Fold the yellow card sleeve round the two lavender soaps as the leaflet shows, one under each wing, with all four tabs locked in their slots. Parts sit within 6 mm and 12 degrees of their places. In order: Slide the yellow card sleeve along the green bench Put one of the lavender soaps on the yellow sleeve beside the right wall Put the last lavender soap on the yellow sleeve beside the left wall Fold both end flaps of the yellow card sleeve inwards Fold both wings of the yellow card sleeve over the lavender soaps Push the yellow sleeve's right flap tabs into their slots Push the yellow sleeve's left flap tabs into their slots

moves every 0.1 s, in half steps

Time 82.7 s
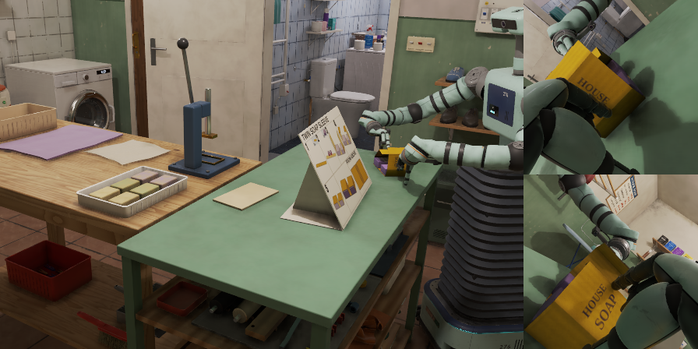C520 R623646730506578438508438422053t513494605i512584605m505537563e674627817 L628652681497596529509529405052t513506605i513419606m505464562e696613620

R505502471528502503500 Li500494497
R503506484534502503500e469454496 L503496504i500494496
R504508491536500504500i499500500 Li500492496
R503510495536500504500i499499501 L501496503i500493496
R502510496536500504500 L501496503
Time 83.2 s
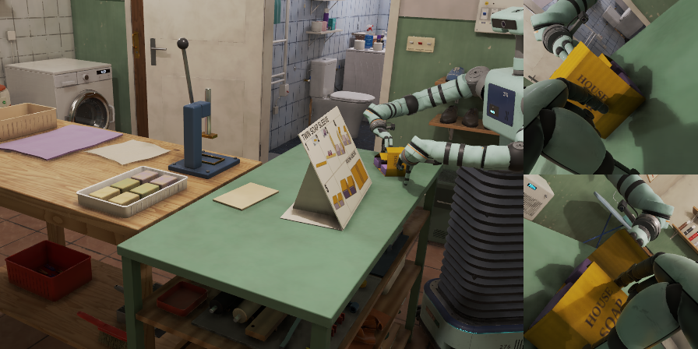C520 R623649725504594465509465407054t512494605i513586605m505537563e666615815 L628652681497596529509529405055t513506605i513413603m505464562e696613620

R502510496536500504500 L503496504502500501500i500497499
R504510497536500504500 L502496505i500499501
R504512497536500504500i500498501 L501496507502500501500i500500501
R502514496531500504500 L502494510i500502502
R501514498519500503500i501500500 L502494514503500499500i500503501
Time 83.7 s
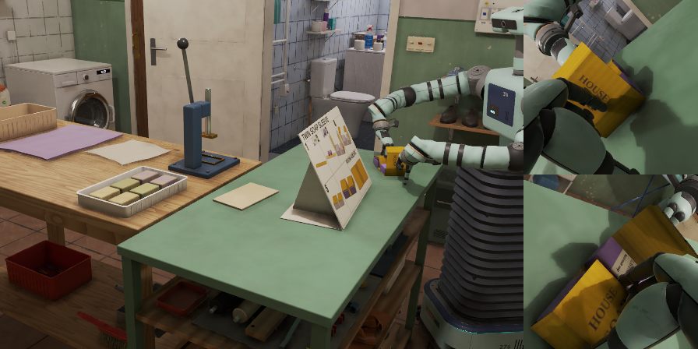C520 R623654725501600498509498400053t512494605i512583606m505537563e660605809 L627652683497595531509531405055t513506605i513412604m505464562e696613620

R503512499i500501500 L500494518504500500500i500503501e492498507
R504506502 Li500503501
Rm500500499 L502496505
R502498501
hold
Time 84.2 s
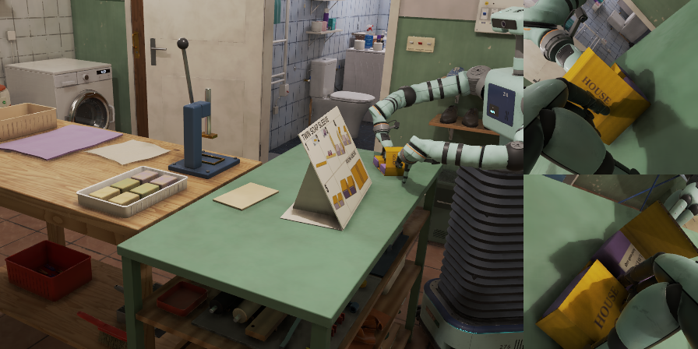C520 R623656725500600500509500400054t512494604i513584605m505537562e660606807 L627652685497595533509533406053t513506605i513416605m505464562e695613621

R502498501
hold
Ri500497499
Rt500511502i500491502
R503498499t501522502i501480502m500500497
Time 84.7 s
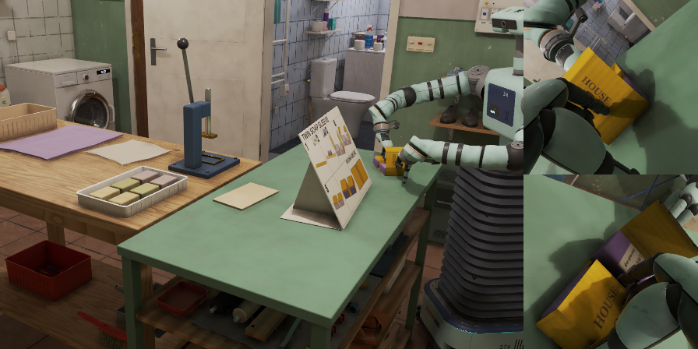C520 R623656725500600500509500400051t513495605i512582605m505537562e660606807 L627652685497594533509533406053t513506605i513416605m505464562e695613621

Rt501530501i501473502
Rt501526500
Rt500527499i501478500m500500497
Rt500528499i501479500
Rt500526500
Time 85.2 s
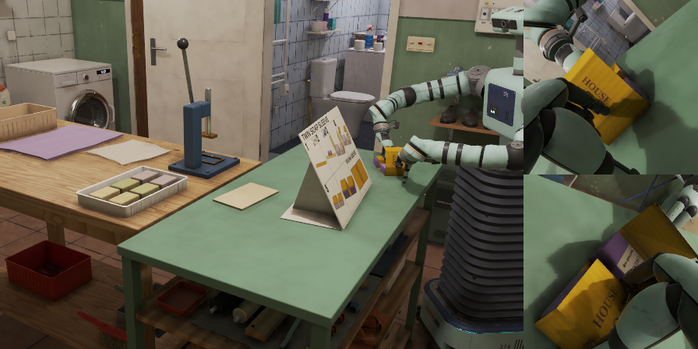C520 R623655725500600499509499400044t513499605i513574607m505538559e660606808 L627652685497595533509533406053t513506605i513416605m505464562e695613621

Rt500525500i501483500m500500497
Rt500524500i501484500
R502500501t500523500
Ri501485500m500500497
R503500499
R503498499t500521500i501487500
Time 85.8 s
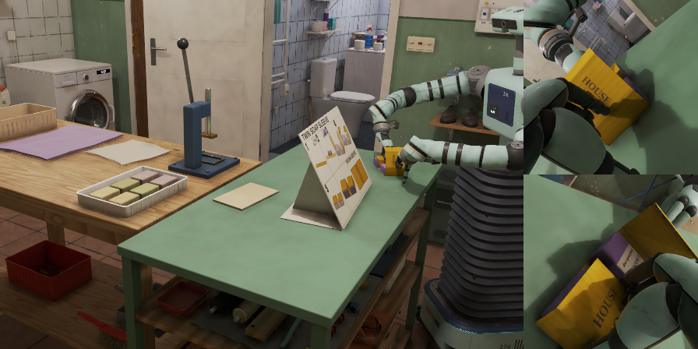C520 R623655725500600499509499400043t513500605i513574607m505539557e660606808 L627652685497595533509533406053t513506605i513416605m505464562e695613621

Rm500500498 Li500499500
R503502499t499517500i500490500m500500498
Rt499513500i500493500
R504502502t499511500i500495500
Rt500509500i500497500
Rt500508500i500499500
Rt500506501i500501500
Rt500504500i500499500 Li501499499
R504506502t500501500i500499500m500500499
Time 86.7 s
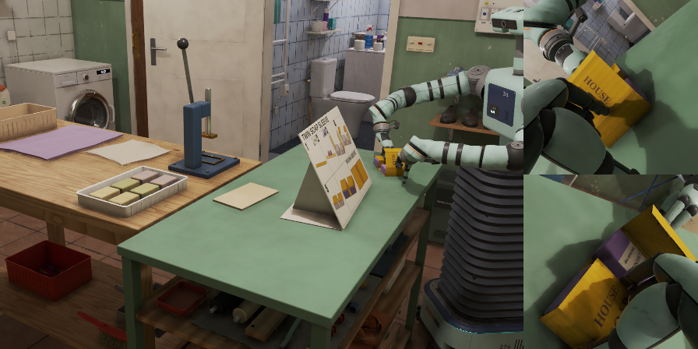C520 R623655725500600499509499400042t513502605i513574607m505540555e660606808 L627652685497595533509533406053t513506605i513416606m505464562e695613621

Rt500499500i500500501m500500499
Ri500502500m500500501 Li500498499
R503498504t500499501i500502500m500500501
R502482505t500499501i500502500 Li499497499
R501462507500500500500t500497500i500503500
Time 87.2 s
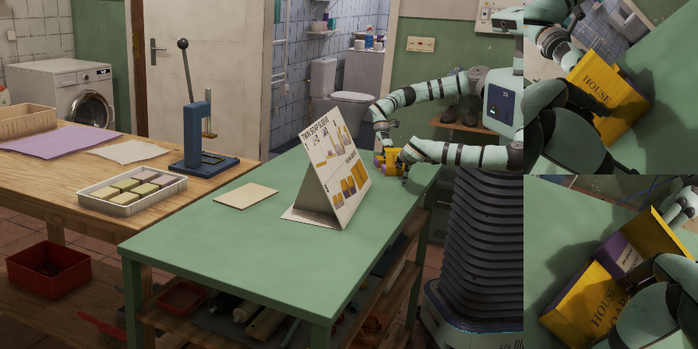C520 R623653725500600500509500400048t513498606i513578607m505540556e660605808 L627652685497595533509533406052t513506605i513419606m505464562e695613621

R502446510494500499500
R500438527487500500500t500498500i500501500m500499500 L504488500
R498436559475498497500t500496499i500505499m500498503 L503470499502500501500
R494444584467498495500t500496499i500507498m500498504 L500454504504500502500
R492456594466500497500t500496499i500506498m500498505 L501448516
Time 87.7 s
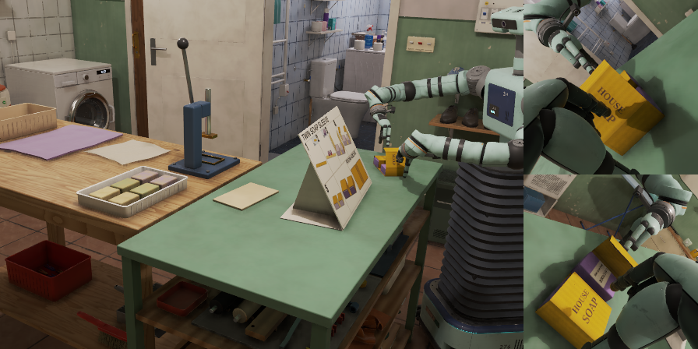C520 R622638738502598479509479403054t513494604i513582606m505538559e664603822 L627645685496594534509534406053t513506605i513418606m505464562e695611620

R492464594469500496500i500505498e539510566 L499454533
R492470588473500496500 L497468547
R494476566481500497500m500500501 L498482546
R498488530t500499500 L500490522
L502496505
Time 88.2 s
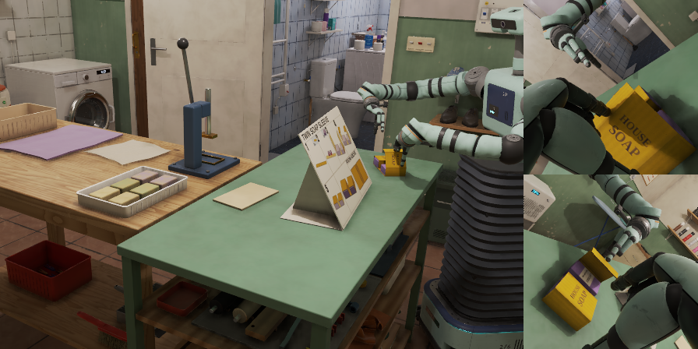C520 R620632755503593463509463408056t512491604i513583606m505537562e673604835 L626639694497594534509534406053t513506605i513418606m505464562e691608622

hold
R503498499500500500500i500504499
hold
hold
R502496501 L500504518
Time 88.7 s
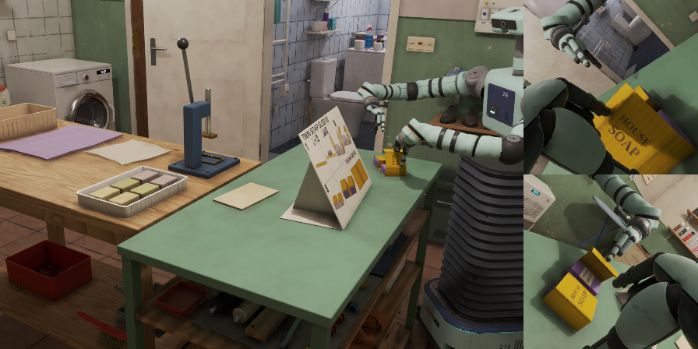C520 R621632754504593463509463408058t512491604i513587605m505537562e673605835 L626639695497594534509534406053t513506605i512417606m505464562e691609622

L498514535
L497520537496500498500
L499522529492498498500
L502520519489498499500
L503520513487500500500
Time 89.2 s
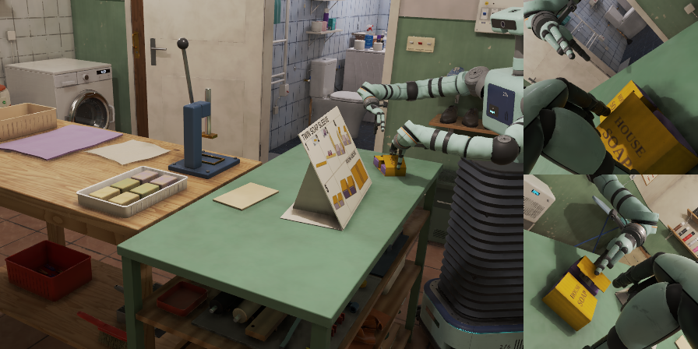C520 R620632754504593463509463408058t512491604i513587605m505537562e673604835 L626646703498596528509528405053t513506605i512417606m505464562e687610627

L502520510485500499500
L501520507483500498500i501498499
L502518505483500498500i501498499
L502516505480500499500i501498498
L502514505476500499500i500497498
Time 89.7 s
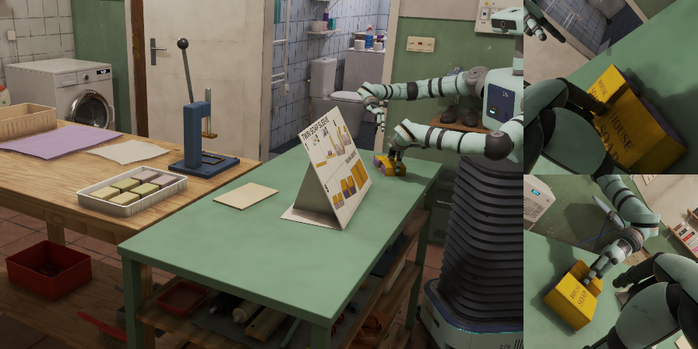C520 R620632754504593463509463408058t512491604i513587605m505537562e673604835 L625652704499599511510511401053t513506605i513418606m505464562e683608631

L502512505474500498500i500497498
L502514505481500497500i500496497
L502514505i500495497e490496515
L501508503i500498499
L503502499i500500501
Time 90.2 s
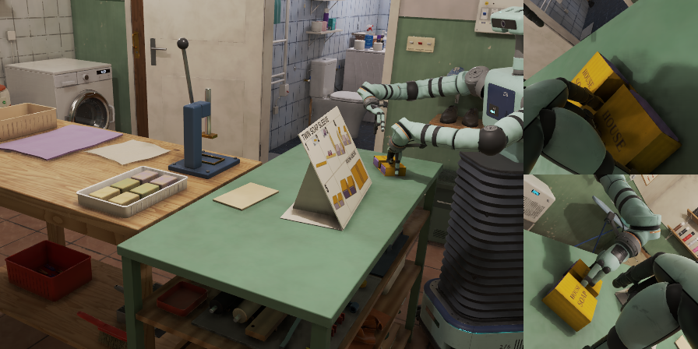C520 R620632754504593463509463408058t512491604i513587605m505537562e673604835 L625656705500600500510500400055t513506605i513414604m505464562e680605634

Li499501501
hold
Lt500498500i500502501
Lt500497501i500505502
L502498501t500493501i500509502m500500499
Lt500494501m500500498
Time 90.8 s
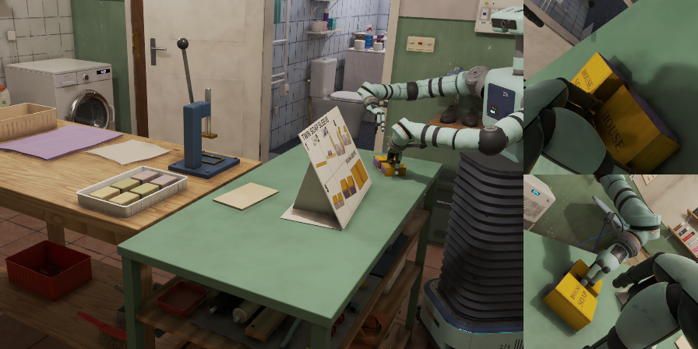C520 R620632755504593463509463408058t512491604i513587605m505537562e673604835 L625656705500600500510500400051t513504605i513417606m505464562e680605634

hold
Lt500495501m500500498
hold
hold
hold
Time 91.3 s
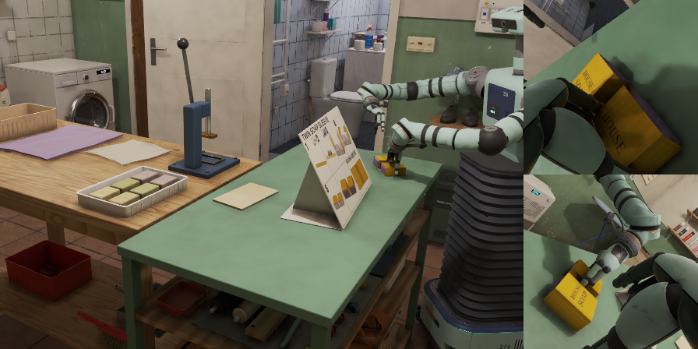C520 R620632755504593463509463408058t512491604i513587605m505537562e673604835 L625656705500600501510501400049t513503605i513419606m505463559e680605635

hold
L502498496
hold
L503498499
L503496499t499493501i500504501
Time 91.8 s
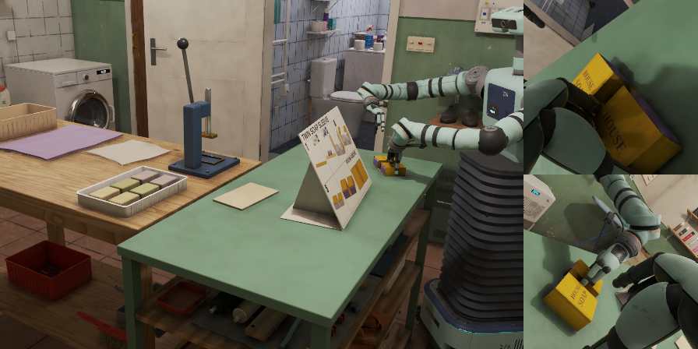C520 R620632754504593463509463408058t512491604i513587605m505537562e673604835 L625655705500600501510501400048t513503605i513420606m505463559e680605634

Lt499492501i500505501m500500499
L503498499t499490502i500506501
L503502499t500491501i500508501m500500498
Lt500490501i500509501
Lt501488501i501510501
Lt501488501i501512501m500500498
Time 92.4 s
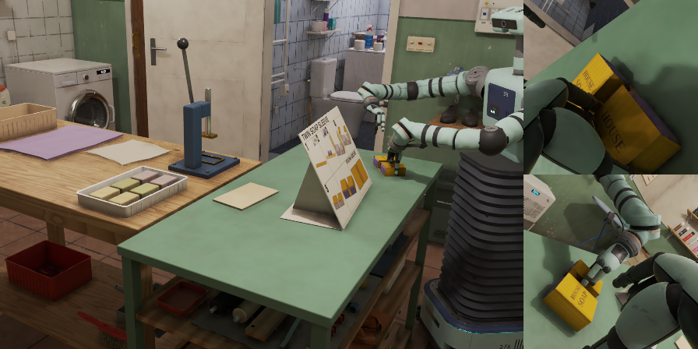C520 R621632754504593463509463408058t512491604i513587605m505537562e673604835 L625655705500600501510501400045t513499606i513421607m505463558e680605634

Lt500488501i500513501
Lt500486501i500514501
hold
L503500499t500484501i501515501m500500498
Lt500483501i501516501
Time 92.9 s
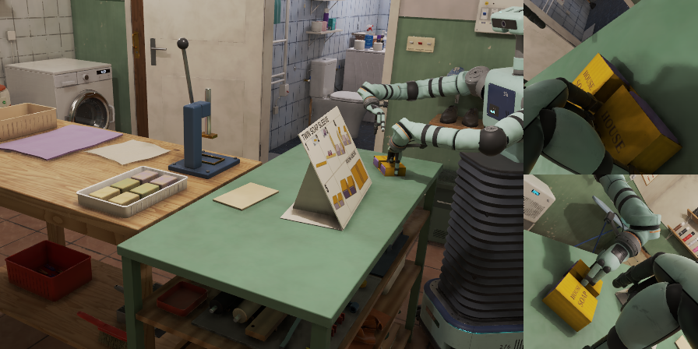C520 R621632754504593463509463408058t512491604i513587605m505537562e673604835 L625655705500600501510501400044t513499606i513423607m505462558e680605634

Lt500482501i501517501
Lt500481500i501518500m500500498
L502500501t500480500i501518500
Lt501478500i501518500
Lt501476499i501517499m500501498
